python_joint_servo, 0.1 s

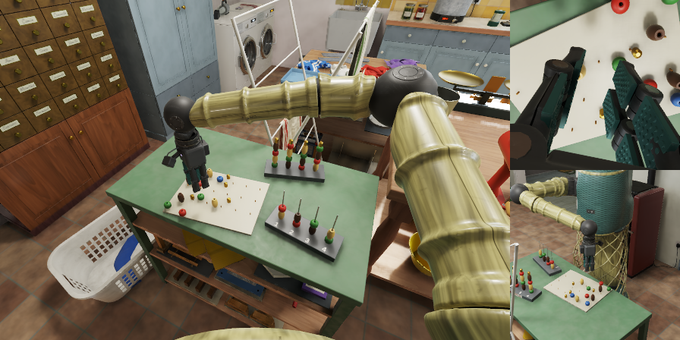R joints 101 11 77 96 100 79 -41, 670 179 141, -1 -1 -100, 83 56 -1, 30. Torso joints 626. Base. Head 0 43. Camera 134 0 681, 74 0 -68, 0 -100 0
arm.servo_j([1.758, 0.187, 1.350, 1.676, 1.745, 1.380, -0.713])
arm.gripper.move(0.030)
torso.move(0.626)
base.move(0.000, 0.000, 0.000)
head.move(0.001, 0.743)

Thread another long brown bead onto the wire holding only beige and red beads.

arm.servo_j([1.714, 0.098, 1.344, 1.566, 1.714, 1.362, -0.689])
